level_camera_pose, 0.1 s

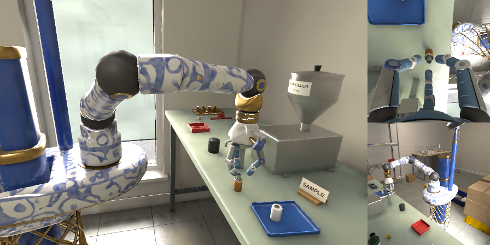R 175 319 563, 0 100 1, -91 -1 41, 34, tips 0 -25 147, 21 12 147, -22 12 147. Base. Camera 396, 1 30 95, 100 -2 0
R544580391500600501409499541034t500500500i500500500m500500500 B500500500

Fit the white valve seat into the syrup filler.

R546571385499600501410499544037t500499500i503501500m499501500
